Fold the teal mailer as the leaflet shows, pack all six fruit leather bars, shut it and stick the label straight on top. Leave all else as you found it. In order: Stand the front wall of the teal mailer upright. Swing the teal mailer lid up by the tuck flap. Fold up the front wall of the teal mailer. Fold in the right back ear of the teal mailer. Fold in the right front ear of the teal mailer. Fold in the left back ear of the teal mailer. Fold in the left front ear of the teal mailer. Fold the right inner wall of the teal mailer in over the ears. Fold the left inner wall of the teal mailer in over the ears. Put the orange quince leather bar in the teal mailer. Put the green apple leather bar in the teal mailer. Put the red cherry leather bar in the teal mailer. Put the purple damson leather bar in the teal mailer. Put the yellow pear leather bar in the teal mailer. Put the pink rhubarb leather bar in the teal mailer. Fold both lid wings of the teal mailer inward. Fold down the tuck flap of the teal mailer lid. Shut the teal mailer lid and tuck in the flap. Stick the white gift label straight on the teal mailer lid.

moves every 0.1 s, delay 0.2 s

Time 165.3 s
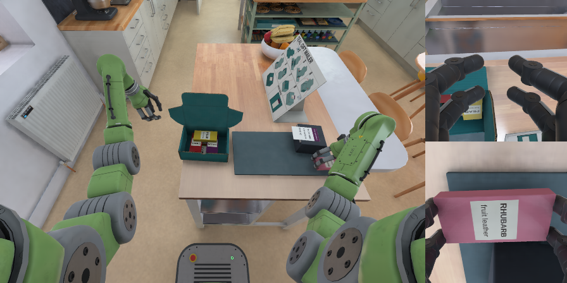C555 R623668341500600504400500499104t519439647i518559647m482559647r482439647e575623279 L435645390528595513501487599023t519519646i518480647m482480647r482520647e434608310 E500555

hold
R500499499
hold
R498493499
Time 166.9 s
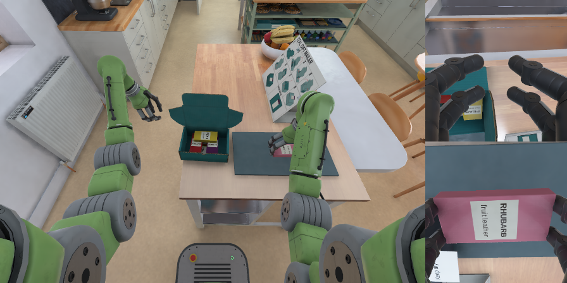C555 R571656350500600504400500502104t519439647i518559647m482559647r482439647e556619277 L436646390528595513501486599023t519519646i518480647m482480647r482520647e434610310 E500555

R437500509
R437499509500501501500
R438498509500501501500
R438499509
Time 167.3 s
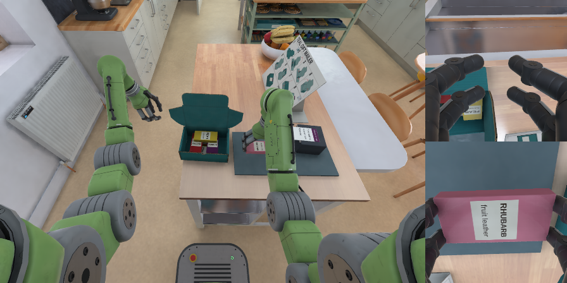C555 R544657355501600503400501504104t519439647i518559647m482559647r482439647e547621279 L436646390528595513501487599023t519519646i518480647m482480647r482520647e434609310 E500555

R437499509501501501500
R437499509
R438498509501501501500
R441500509500501501500
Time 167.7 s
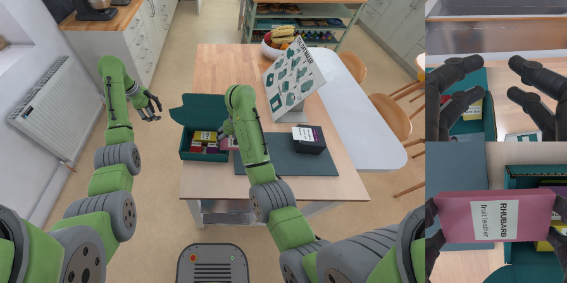C555 R517657359501600503400501506104t519439647i518559647m482559647r482439647e537620286 L436646390528595513501486599023t519519646i518480647m482480647r482520647e434610310 E500555

R446503508500501501500
R460512506501501501500
R481524502
R495529500
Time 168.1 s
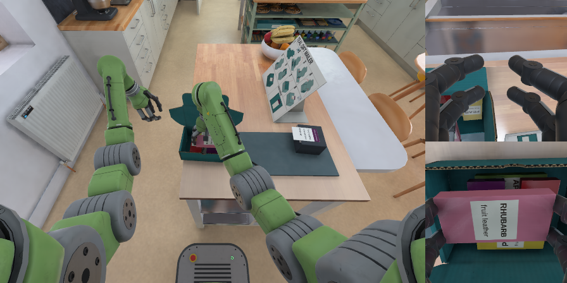C555 R493658363501600502400501507104t519439647i518559647m482559647r482439647e525618294 L436646390528595513501486599023t519519646i518480647m482480647r482520647e434610310 E500555

R501525499
R502515499t500511501i500483501m500482501r500519501
R502506499t500501500i500500501m500500501r500500501
Rt500499500i500501500m500501500r500499500
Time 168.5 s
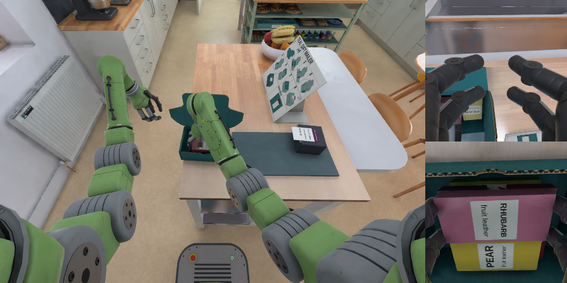C555 R489670363501600503400501508104t519439647i518559647m482559647r482439647e523622294 L436646390528595513501486599023t519519646i518480647m482480647r482520647e434610310 E500555

Rt500498500i500501500m500501500r500498500
Rt500498500i500501500m500501500r500498500
Rt500498500i500502500m500502500r500498500
Rt500497500i500504500m500504500r500497500
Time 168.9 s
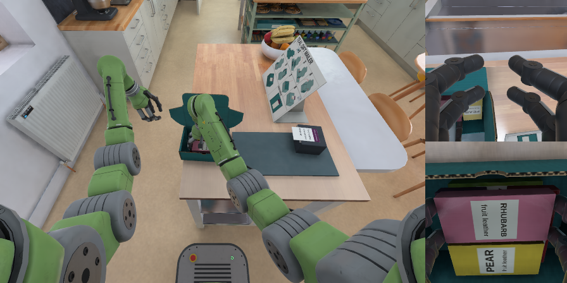C555 R490670364500600503400500508109t519436647i518561647m482562647r482437647e523623293 L436646390528595513501487599023t519519646i518480647m482480647r482520647e434609310 E500555

Ri500503500r500498500
hold
Ri500501500m500501500
hold
hold
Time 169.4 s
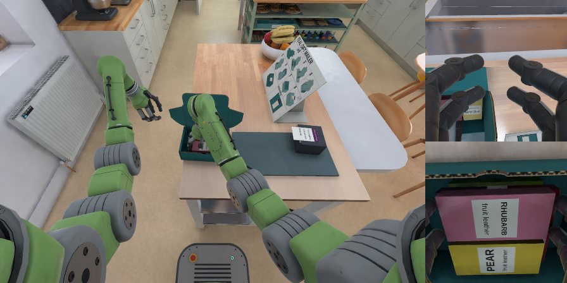C555 R490670364500600503400500508116t519433647i518565647m482566647r482434647e523623293 L436646390528595513501486599023t519519646i518480647m482480647r482520647e434610310 E500555

hold
hold
hold
R502499498
hold
R502499499
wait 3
R501485499
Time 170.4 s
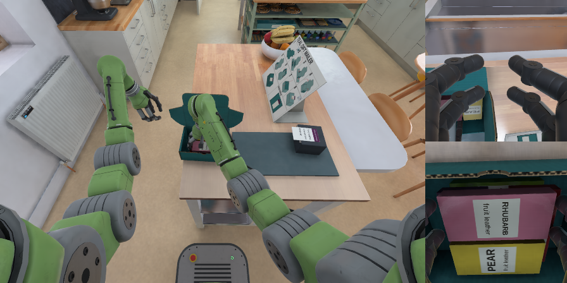C555 R490670364500600503400500508117t519433647i518566647m482566647r482434647e524623293 L436646390528595513501486599023t519519646i518480647m482480647r482520647e434610310 E500555

R502471498t500502500i500499500m500499500r500501500
R506468498501498500500t500505500i500495501m500494501r500506501
R511475498501496500500t500502500i500499500m500498500r500502500
R516483498501494500500t500502501i500497501m500496501r500504501
